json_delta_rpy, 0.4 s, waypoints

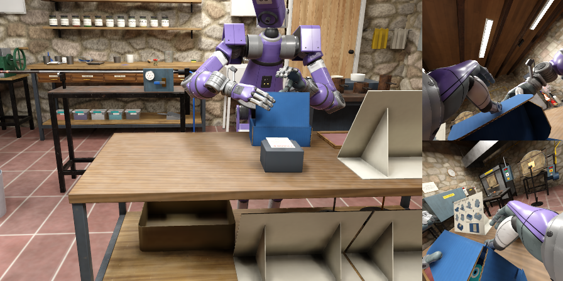R 612 -114 177, -2 87 -49, 97 14 21, 39, tips 15 20 125, 21 75 125, 4 74 125, -13 75 122. L 519 -50 233, 67 -68 -29, -21 21 -96, 54, tips 14 -13 124, 21 -82 125, 4 -82 125, -13 -82 121. Base. Camera 1886 -407 416, -96 6 -29, 6 100 1

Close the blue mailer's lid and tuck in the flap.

{"right": {"position": {"x": -23.0, "y": 2.4, "z": -6.1}, "rotation": {"roll": -1.3, "pitch": -4.9, "yaw": -0.5}, "grip": 0.43, "thumb": {"thumb_x": 0.9, "thumb_y": -3.5, "thumb_z": 0.0}, "index": {"index_x": 0.0, "index_y": -0.1, "index_z": 0.0}, "middle": {"middle_x": 0.0, "middle_y": 0.1, "middle_z": -0.5}, "ring": {"ring_x": 0.0, "ring_y": 0.1, "ring_z": 0.0}}, "left": {"position": {"x": -12.9, "y": -1.3, "z": -33.0}, "rotation": {"roll": 3.9, "pitch": 3.6, "yaw": -0.3}, "grip": 0.60, "thumb": {"thumb_x": -0.4, "thumb_y": 2.8, "thumb_z": 0.1}, "index": {"index_x": 0.0, "index_y": -0.1, "index_z": 0.0}, "ring": {"ring_x": 0.4, "ring_y": -0.4, "ring_z": 0.0}}, "base": {"forward": 0.0, "left": -0.1, "turn_left": 0.0}}
